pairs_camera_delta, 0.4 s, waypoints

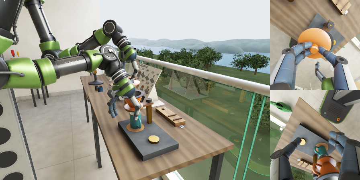R -41 101 626, 1 95 32, -90 -13 41, 75, tips 0 -47 145, 12 46 147, -12 46 147. L -28 -58 762, 7 94 34, 83 13 -53, 14, tips 0 16 145, 12 -16 146, -12 -15 146. Base. Camera 471, -1 -95 -31

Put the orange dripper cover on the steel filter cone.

R: position x=+0 y=+0 z=+0 thumb thumb_x=+0 thumb_y=+0 thumb_z=+0 index index_x=+0 index_y=+0 index_z=+0 middle middle_x=+0 middle_y=-1 middle_z=+0 | L: position x=+15 y=+32 z=-16 rotation rx=+0.2 ry=+1.4 rz=-0.2 grip=-14 thumb thumb_x=+0 thumb_y=-11 thumb_z=-4 index index_x=+0 index_y=+10 index_z=-3 middle middle_x=+0 middle_y=+9 middle_z=-3 | base forward=+0 left=+0 turn_left=+0.0
